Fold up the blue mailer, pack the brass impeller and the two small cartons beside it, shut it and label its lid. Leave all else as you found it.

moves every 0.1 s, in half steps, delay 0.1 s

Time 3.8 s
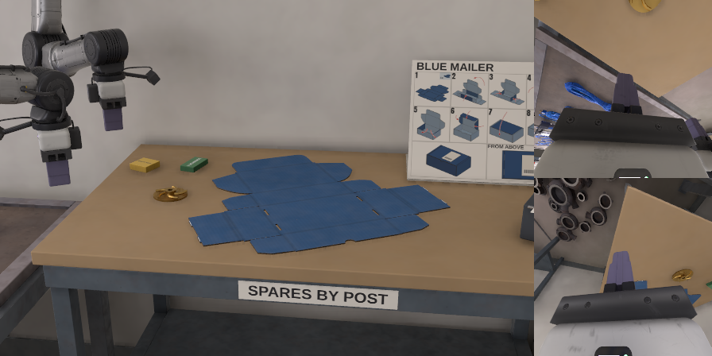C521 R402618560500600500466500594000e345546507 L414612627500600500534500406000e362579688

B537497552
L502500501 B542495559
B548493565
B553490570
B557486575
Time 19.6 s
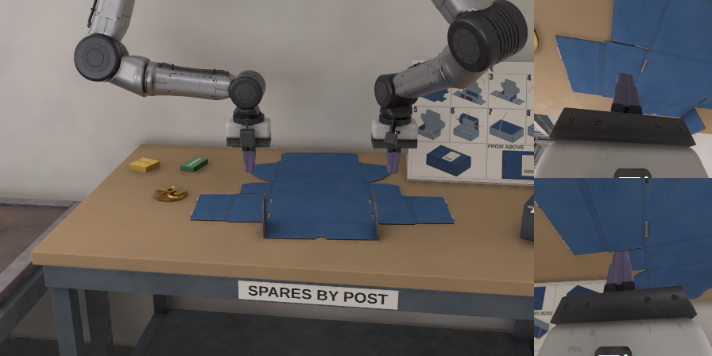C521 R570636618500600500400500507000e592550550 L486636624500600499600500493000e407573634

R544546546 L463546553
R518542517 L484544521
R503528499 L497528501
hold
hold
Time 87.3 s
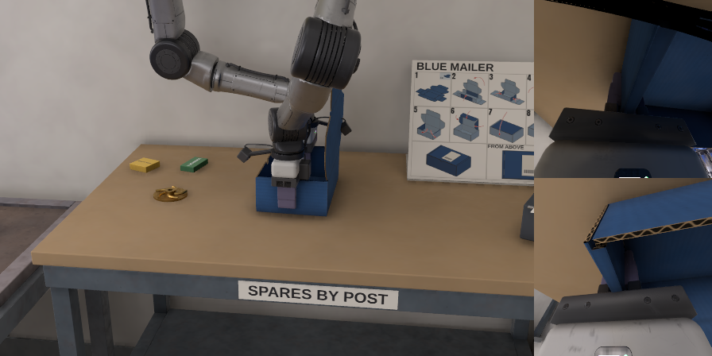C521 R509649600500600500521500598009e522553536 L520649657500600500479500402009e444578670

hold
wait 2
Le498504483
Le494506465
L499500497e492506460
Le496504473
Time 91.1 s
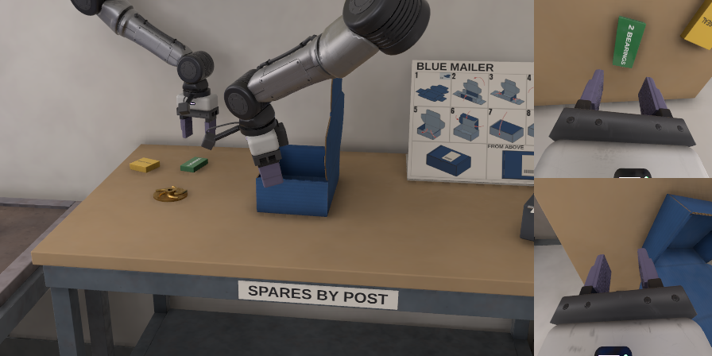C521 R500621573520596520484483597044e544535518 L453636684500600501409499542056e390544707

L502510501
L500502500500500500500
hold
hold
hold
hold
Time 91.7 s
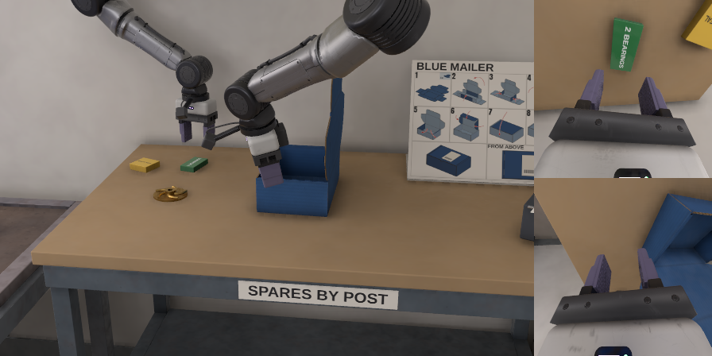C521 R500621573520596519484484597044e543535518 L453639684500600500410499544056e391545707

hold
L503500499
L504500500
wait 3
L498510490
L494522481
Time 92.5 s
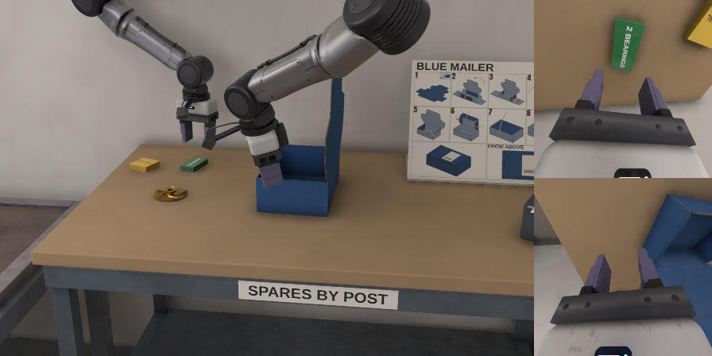C521 R500621573520596519484484597044e543535518 L454639684500600501410499543056e391545707

L489538469500498500500
L488546467
L491546475
L495540484
L497530494
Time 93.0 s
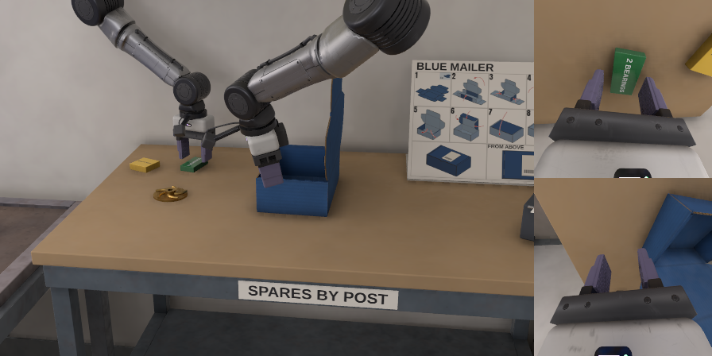C521 R500621573520596519484484597044e543535518 L452649677500600501410499543056e393551702

L499520497500500500497
L500510500
L499504502500500500496
hold
L499500502500500500497
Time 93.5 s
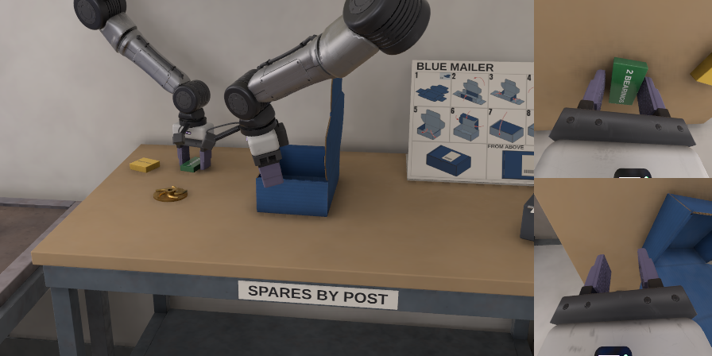C521 R500621573520596519484484597044e543535518 L451653677500600500410500543052e394553701

hold
L500500500500500500497
hold
L500500500500500500497
hold
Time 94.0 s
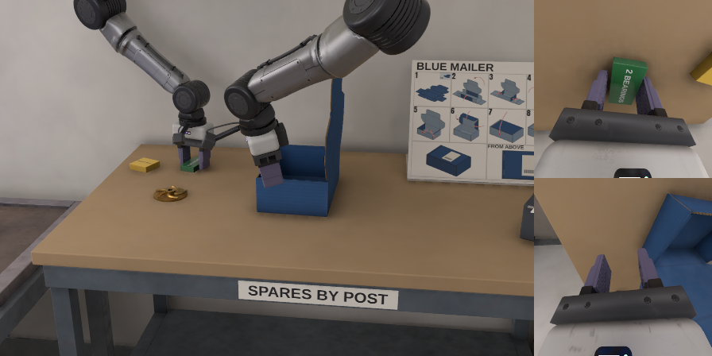C521 R500621573520596519484484597044e543535518 L451653677500600501410499543043e394553701

L500500500500500500497
hold
L500500500500500500497
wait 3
L500480500
L503458499500498500500
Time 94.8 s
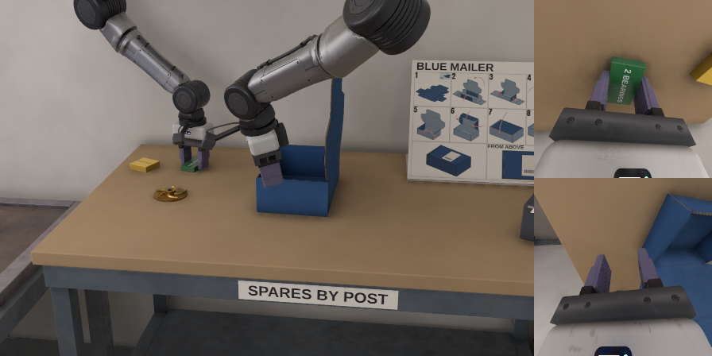C521 R500621573520596519484484597044e543535518 L451652677500600501410499543040e394553701

L513432493500490500500
L527420483500480500500
L552426462500460500500
L575442444500442500500
L592454433500432500500
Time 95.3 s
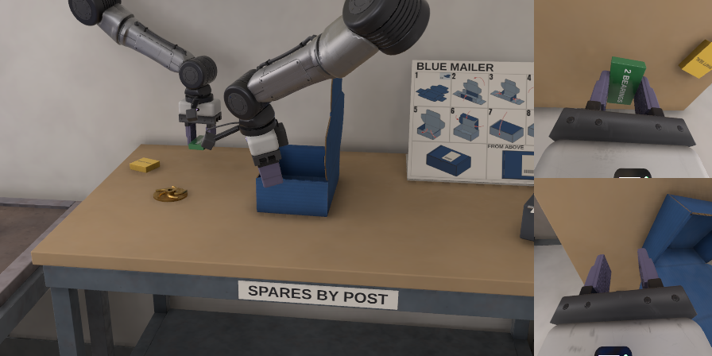C521 R500621573520596520484483597044e543535518 L458635672500600501403499523040e391550701

L597462432500428500500
L596470433500426500500
L595480432500426500500
L595490431500426500500
L595496431500424500500
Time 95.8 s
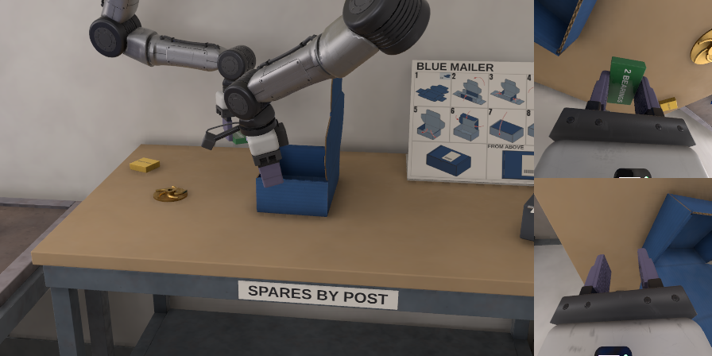C521 R500621573520596519484484597044e543535518 L483627655499600500408499460040e406567686

L595498431501424498500
L595500432501426498500
L595500432500426500500
L594500434500428500500
L576498445500442500500
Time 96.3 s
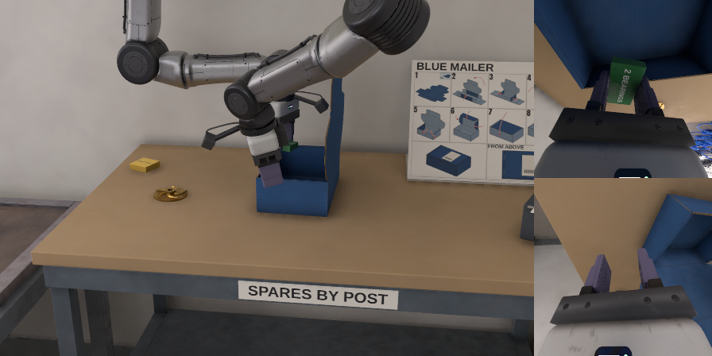C521 R500621573520596519484484597044e543535518 L508627637499600500454499411040e427579659

L555498461501458498500
L528500481501476498500
hold
L500500500500500500500
hold
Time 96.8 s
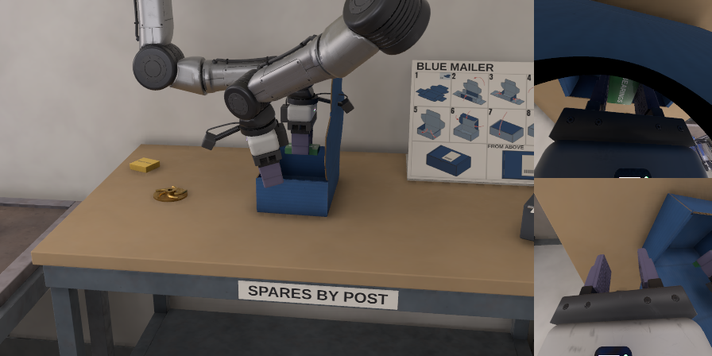C521 R500621573520596519484484597044e543535518 L518627630500600500479500402040e438580645

hold
hold
L500520500
L500546500
L500576500
L500592500
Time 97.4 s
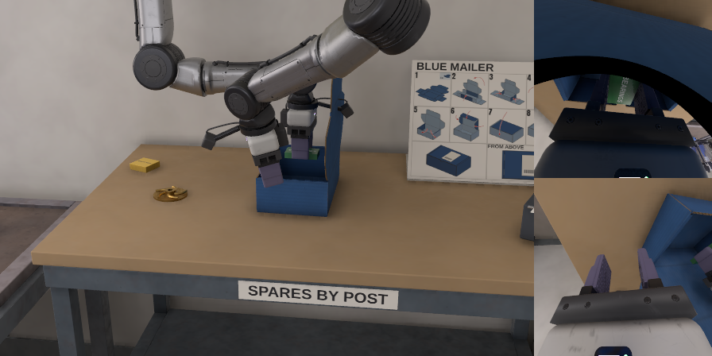C521 R500621573520596519484484597044e543535518 L518632630500600500478500402040e438580645

L497586501
L497566501
L500542500
L502526501500500500516
L500512500
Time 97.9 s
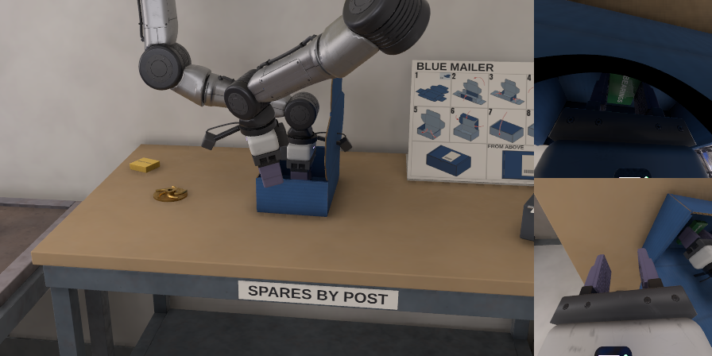C521 R500621573520596519484484597044e543535518 L518651630499600500478500402040e441580645

L500504500
hold
hold
hold
hold
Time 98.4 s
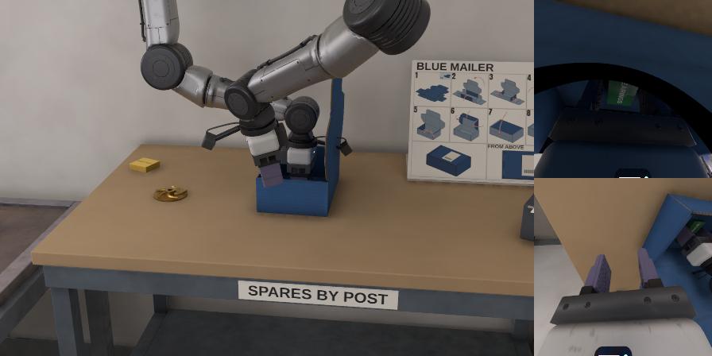C521 R500621573520596519484484597044e543535518 L518652630499600500478500402056e442580645

hold
L500474500
L500444500e485500508
L500408500e480500508
L493392501500504500538e476500508
L460406504500524500500e453500525
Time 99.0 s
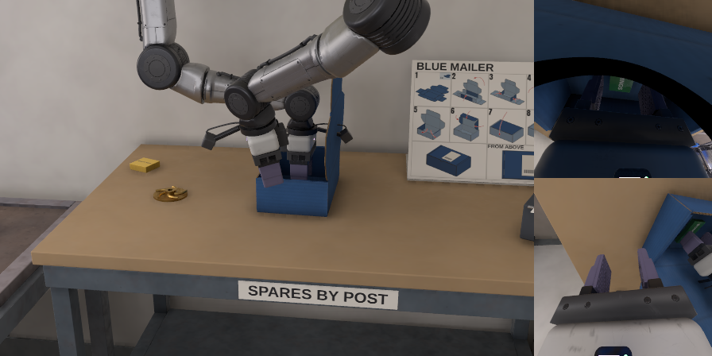C521 R500621573520596519484484597044e543535518 L518642631500600500478500402056e439580646

L419440507500548500500
L387478513501566503500
L374502512499574502500
L370512511500578500500
L369512512500578500500
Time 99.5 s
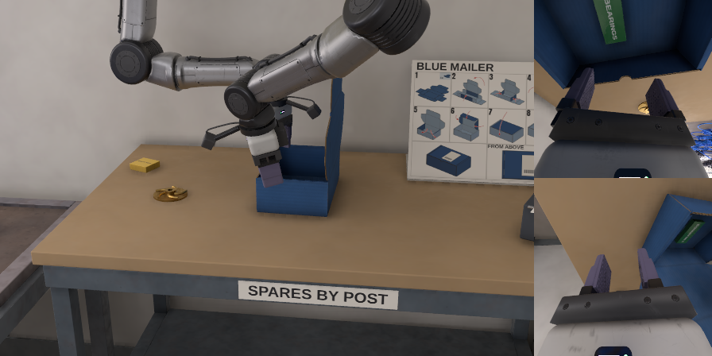C521 R500621573520596520484484597044e543535518 L498629632500600500440500420086e421578658

L369512512499576502500
L371512513499576502500
L371512513500578500500
L372514511500576500500
L379520511499572502500
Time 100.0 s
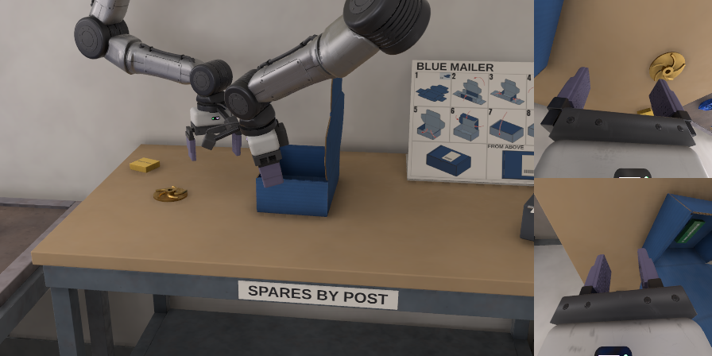C521 R500621573520596520484484597044e543535518 L464632635500600501403500477094e397566678

L393526509499562502500
L434530506500540500500
L471532503500518500500
L498520499
hold
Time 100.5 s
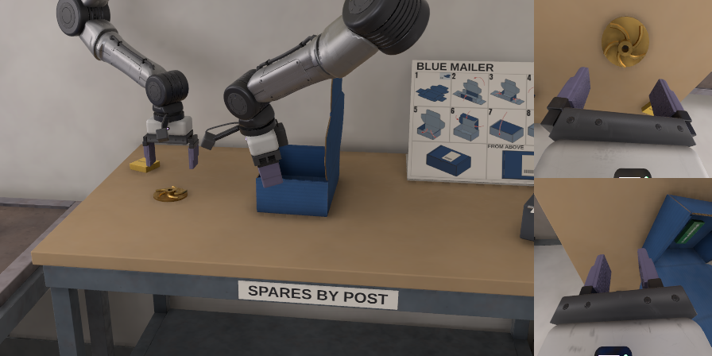C521 R500621573520596520484484597044e543535518 L442638637500600501402500522094e387557686

L500500500
hold
hold
L498510490
L495522479
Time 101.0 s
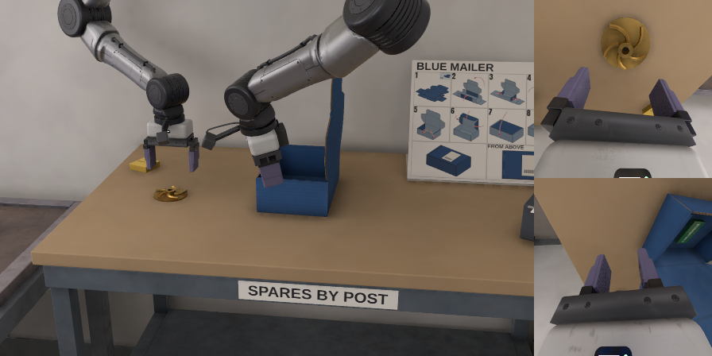C521 R500621573520596519484484597044e543535518 L442639637500600500402500522094e388557686

L494538469e517520482
L493546467
L497546476
L497538485
L498530495
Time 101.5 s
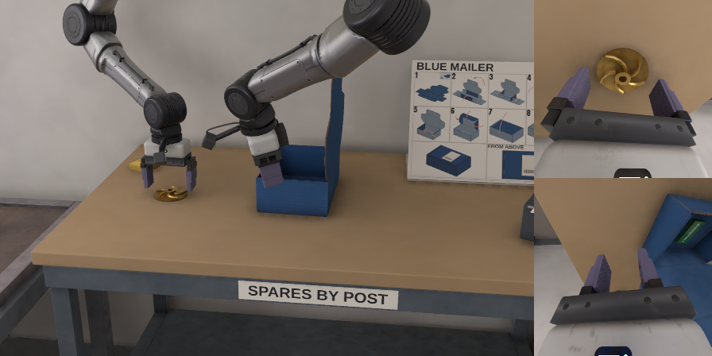C521 R500621573520596519484484597044e543535518 L441649630500600500402500522094e391562681

L500520500500500500460
L500510500500500500460
L500504500500500500460
hold
L499500502500500500460
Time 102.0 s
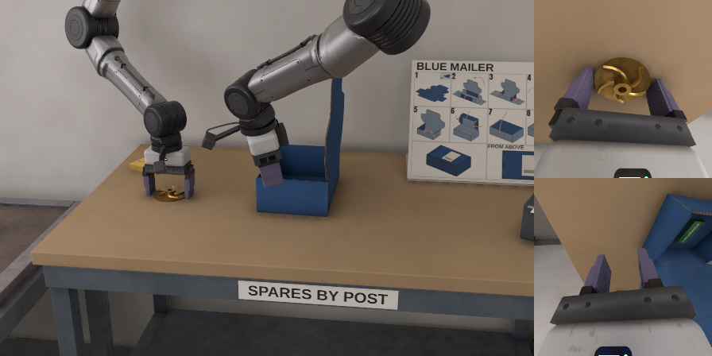C521 R500621573520596519484484597044e543535518 L441653629500600500402500522080e393563679

L499500502500500500490
L499500502500500500490
L500500500500500500490
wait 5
L502480501
L504456500
L515428497
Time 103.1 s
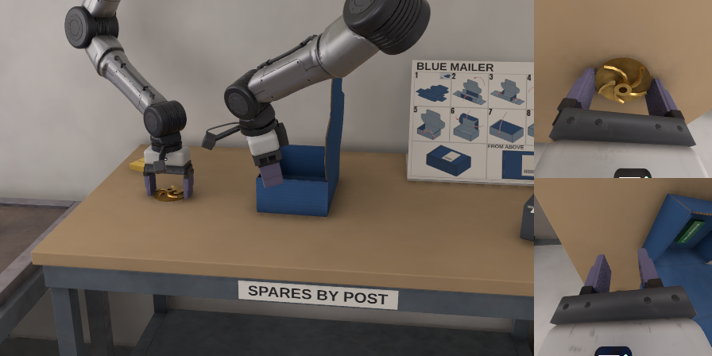C521 R500621573520596519484484597044e543535518 L441652629500600500402500522079e393563680

L534414491
L569420485
L600438478
L617452471e584552479
L620462470
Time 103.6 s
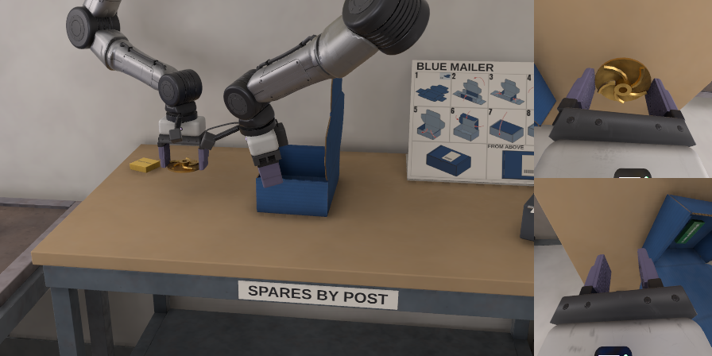C521 R500621573520596520484484597044e543535518 L454634627500600500402500521079e396565680

L621474471
L623484472
L626492472
L626498472
L625500473
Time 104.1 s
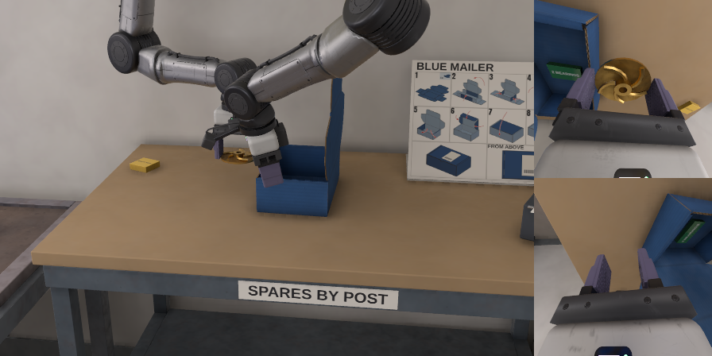C521 R500621573520596519484484597044e543535518 L485628620499600500402499522079e422577671

L620498473
L598498477
L572498484
L536498492
hold
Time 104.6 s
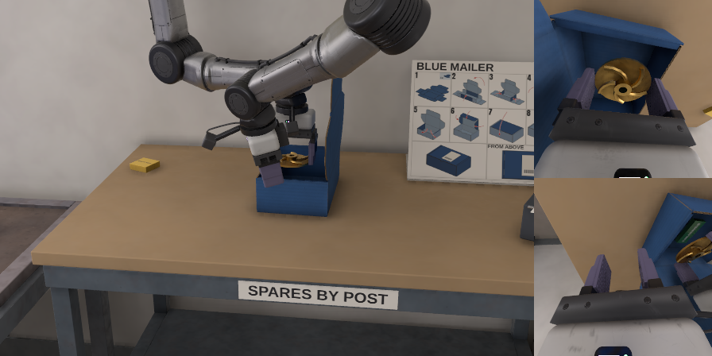C521 R500621573520596519484484597044e543535518 L513628614499600500402499521079e447579661

hold
hold
hold
L500520500
L500546500
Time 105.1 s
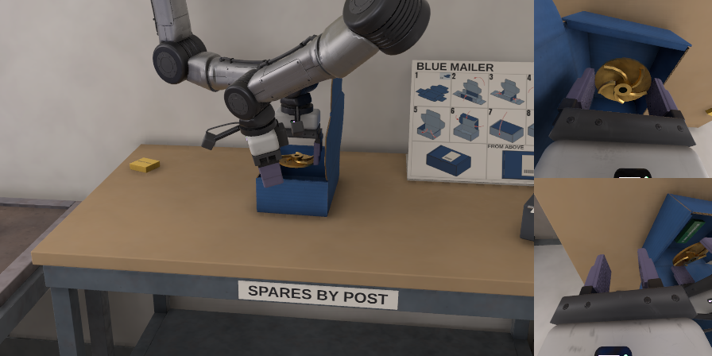C521 R500621573520596519484484597044e543535518 L514628614500600500402500521079e448579661

L500576500
L500590500
L498584499
L498564499
L498542499
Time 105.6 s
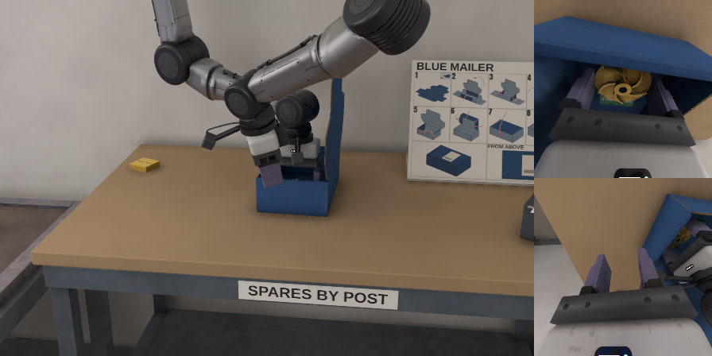C521 R500621573520596519484484597044e543535518 L514646614500600500402499522079e449579658

L500528500500500500515
hold
hold
hold
hold
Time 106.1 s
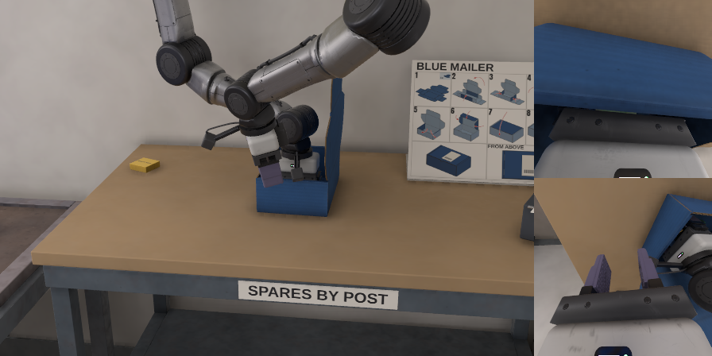C521 R500621573520596519484484597044e543535518 L514653614500600500402499522079e450579657

hold
hold
hold
L502476501
L502446501
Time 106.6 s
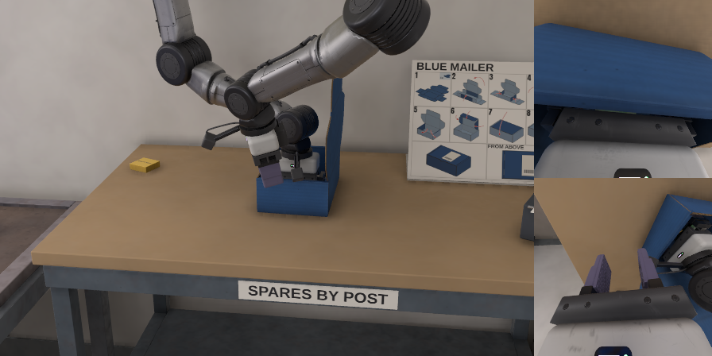C521 R500621573520596519484484597044e543535518 L514652614500600500402500522094e450579657

L502410501
L494392503500500500477
L468404522500504500500
L440434545499506502500
L413470567501510503500
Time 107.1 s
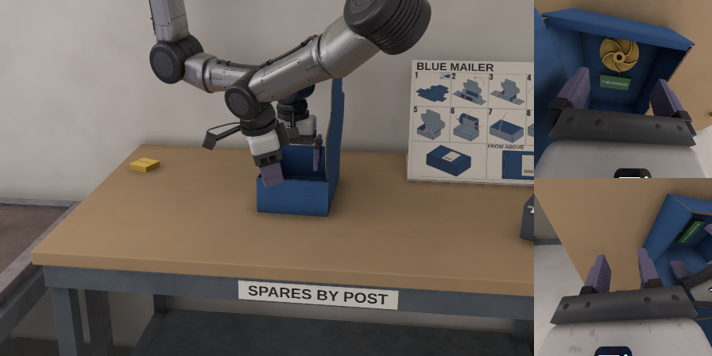C521 R500621572520596519484484597044e543535518 L511630616500600500403500523094e446579662

L401494577500510500500
L397506579500512500500
L397508579500512500500
L399508580500512500500
L397508579499510502500
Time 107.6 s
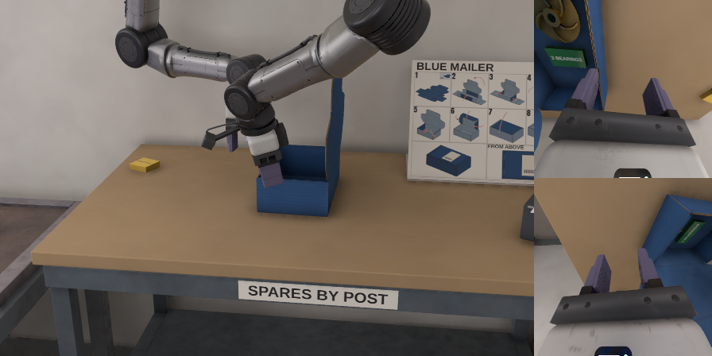C521 R500621573520596520484483597044e543535518 L485629636500600500405500533071e422574681

L397508579501510503500
L397508579502512501500
L398508577500512500500
L397508579500512500500
L399506580500512500500
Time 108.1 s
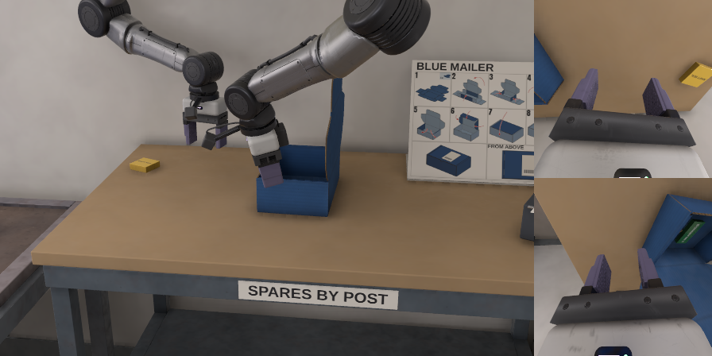C521 R500621573520596520484484597044e543535518 L459630656500600500409500542071e398557697

L400506578500510500500
L398508577500510500500
L398510577500512500500
L404514574500512500500
L416520564500508500500
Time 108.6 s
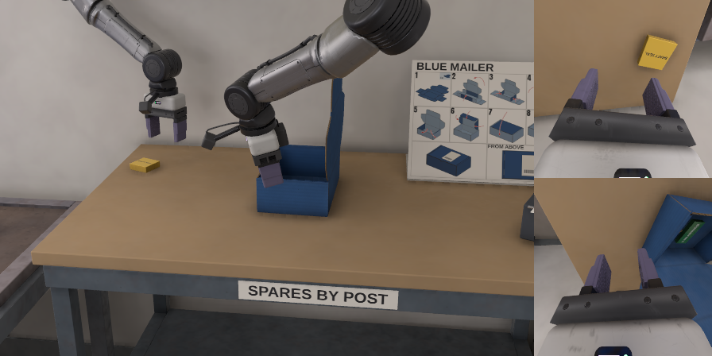C521 R500621573520596520484484597044e543535518 L432633676500600500414500551071e378535704

L446528542500506500500
L477530517
L499522502
hold
hold
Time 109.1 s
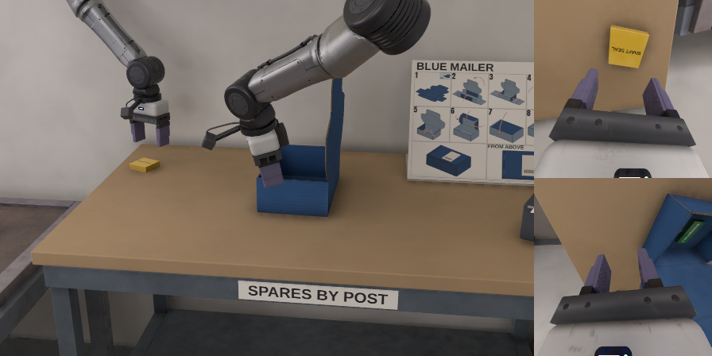C521 R500621573520596519484484597044e543535518 L423639683500600500416500554071e374530704

hold
hold
L495510493
L489522483500498500500
L483538473
L484546471500498500500
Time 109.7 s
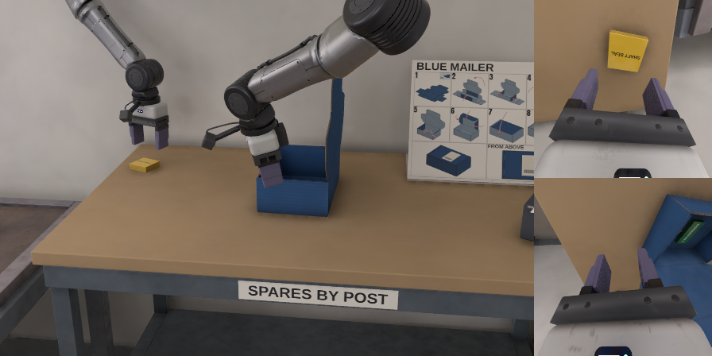C521 R500621573520596520484484597044e543535518 L422641681500600500416500554071e375531703

L486546479
L492538489
L497530496
L498522499500500500497
hold
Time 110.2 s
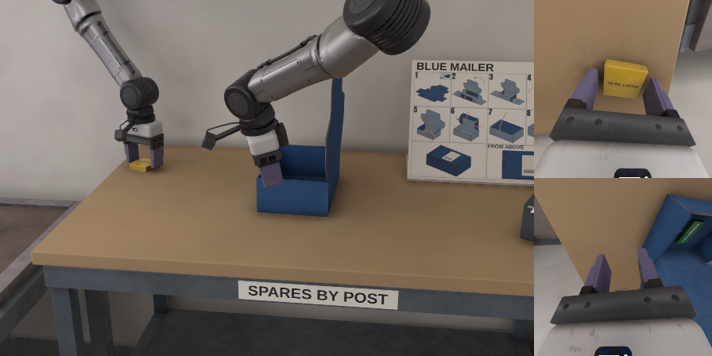C521 R500621573520596519484484597044e543535518 L419651677500600500415500553071e378538700

L500502500502500501496
hold
L500500500500500500497
hold
L499500502500500500497
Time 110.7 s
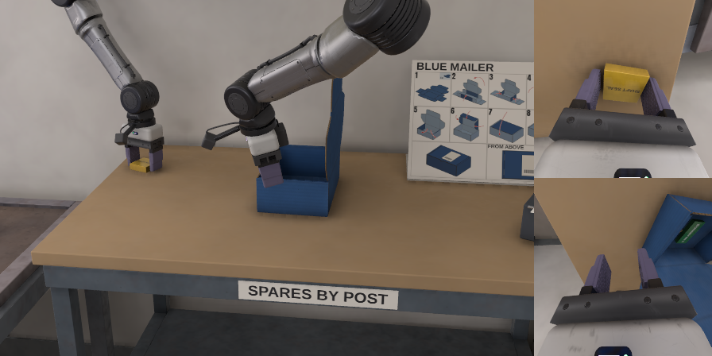C521 R500621573520596519484484597044e543535518 L419652676499600500415499553064e378539700

hold
L500500500500500500497
hold
L500500500500500500497
hold
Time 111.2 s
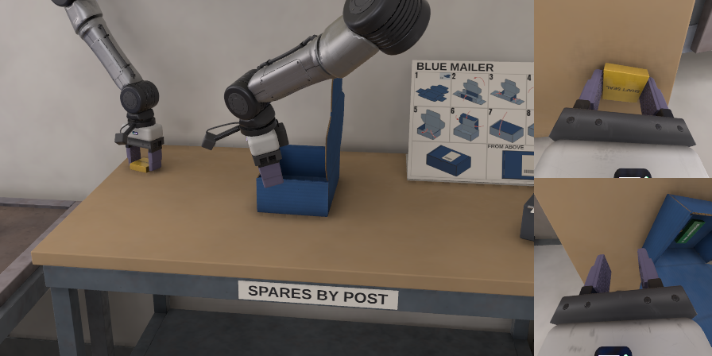C521 R500621573520596519484484597044e543535518 L419652677500600500415500553058e378539700

L500500500500500500497
hold
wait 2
L500478500
L505454498
L521430495500498500500
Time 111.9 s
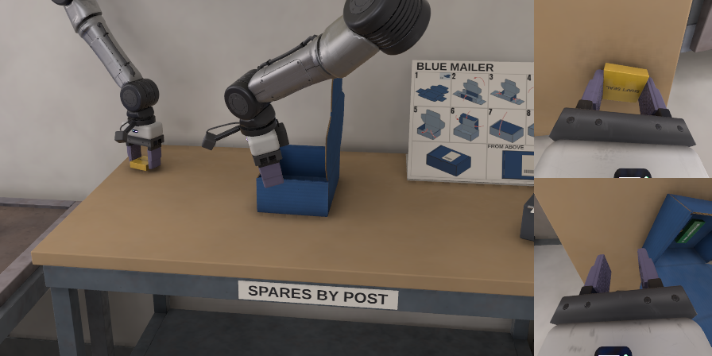C521 R500621573520596519484484597044e543535518 L419650677499600500415499553054e377538700

L543420487500496500500
L579434474500492500500
L607458464500490500500e545542510
L626474458500488500500
L629478457500488500500
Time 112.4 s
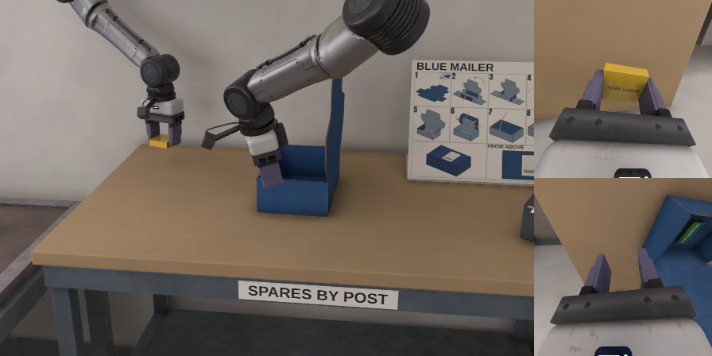C521 R500621573520596519484484597044e543535518 L437634671499600500412499548054e378537702

L624480457500488500500
L623480459498488499500
L625480460498488499500
L625480460500488500500
L624484457500488500500
